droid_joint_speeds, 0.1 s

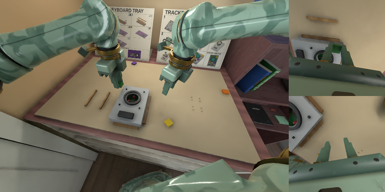R joints 137 50 -110 128 133 -94 70, 439 -187 81, 8 4 -100, 53 -85 1, 39. L joints 110 11 -82 86 137 -123 -4, 526 3 81, 0 0 -100, 84 -54 -1, 24. Torso joints 187. Base. Head -16 51. Camera 210 -21 363, 60 -17 -78, -27 -96 0

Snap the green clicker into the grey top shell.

[0.29, 0.74, -0.31, 0.11, 0.11, -0.39, 0.36, 0.65, 0.01, -0.23, -0.11, -0.09, -0.08, 0.11, 0.28, 1.00, 0.000, 0.000, 0.000, 0.00, 0.00, 0.00]
